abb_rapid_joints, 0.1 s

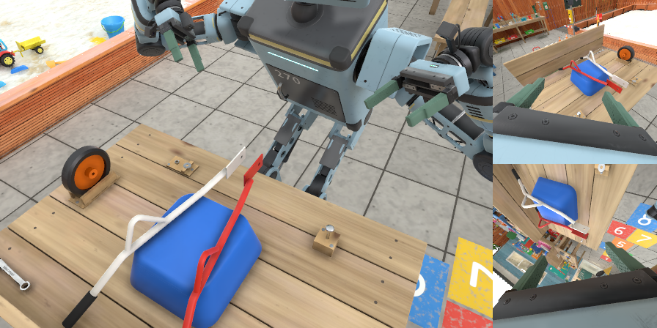R joints 100 52 -25 129 -78 83 -46, 430 -154 319, 31 72 -62, -75 -22 -63, 110. L joints 51 68 45 141 -85 86 3, 389 348 376, 84 -37 -39, -50 -80 -33, 110. Torso joints 295. Base. Camera 972 479 758, -55 -45 -70, -63 77 0
T_ROB_R: MoveAbsJ [100.3,51.7,-24.8,129.1,-77.9,83.1,-45.6], vmax, fine, tool0;
T_ROB_R: g_MoveTo 110.0;
T_ROB_L: MoveAbsJ [51.3,68.2,45.4,140.5,-84.9,85.9,3.3], vmax, fine, tool0;
T_ROB_L: g_MoveTo 110.0;
Set_torso [294.5];
Set_base [0.0,0.0,0.0];

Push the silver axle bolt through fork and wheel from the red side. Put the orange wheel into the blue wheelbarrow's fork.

T_ROB_R: MoveAbsJ [106.7,53.4,-34.5,127.0,-83.0,81.4,-59.7], vmax, fine, tool0;
T_ROB_L: MoveAbsJ [51.3,68.1,45.4,140.5,-84.9,85.9,3.2], vmax, fine, tool0;
Set_base [-0.1,-0.1,0.0];
